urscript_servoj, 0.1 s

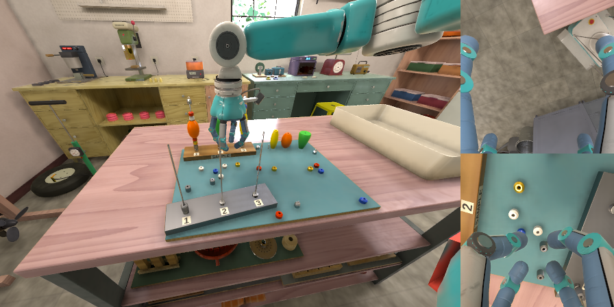R joints 61 50 -67 98 76 -84 -72, 459 -230 130, -1 0 -100, -65 76 1, 30, tips 0 -22 123, 22 0 123, 0 21 123, -22 0 123. L joints 88 60 -59 91 -79 107 -37, 476 258 403, 0 0 -100, 0 -100 0, 126, tips 0 73 123, 73 0 123, 0 -73 123, -73 0 123. Torso joints 589. Base. Head -32 34. Camera 151 -46 341, 70 -43 -57, -52 -85 0
servoj([1.0598, 0.8798, -1.1650, 1.7087, 1.3260, -1.4687, -1.2602]) # right
rq_move(195) # right
set_thumb([0.000, -0.022, 0.123]) # right
set_index([0.022, 0.000, 0.123]) # right
set_middle([0.000, 0.021, 0.123]) # right
set_ring([-0.022, 0.000, 0.123]) # right
servoj([1.5420, 1.0474, -1.0286, 1.5952, -1.3731, 1.8618, -0.6457]) # left
rq_move(0) # left
set_thumb([0.000, 0.073, 0.123]) # left
set_index([0.073, 0.000, 0.123]) # left
set_middle([0.000, -0.073, 0.123]) # left
set_ring([-0.073, 0.000, 0.123]) # left
set_torso([0.589])
set_base([0.000, 0.000, 0.0000])
set_head([-0.5506, 0.6013])

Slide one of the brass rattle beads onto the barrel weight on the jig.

servoj([0.9985, 0.8771, -1.1861, 1.6042, 1.2848, -1.3872, -1.3650]) # right
set_index([0.022, 0.000, 0.124]) # right
set_middle([0.000, 0.022, 0.123]) # right
set_base([0.000, 0.000, -0.0003])
set_head([-0.5495, 0.6011])
